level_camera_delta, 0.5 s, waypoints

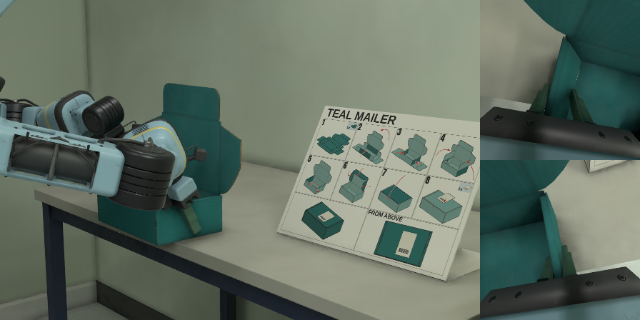R -103 431 1547, 36 89 28, 63 -1 -78, 9. L -251 406 1724, 27 94 22, 64 0 -77, 39. Base. Camera 1235, 0 18 98, 100 1 0

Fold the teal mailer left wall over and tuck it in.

R499502501501498499492 L500520513517501493486 B500500500
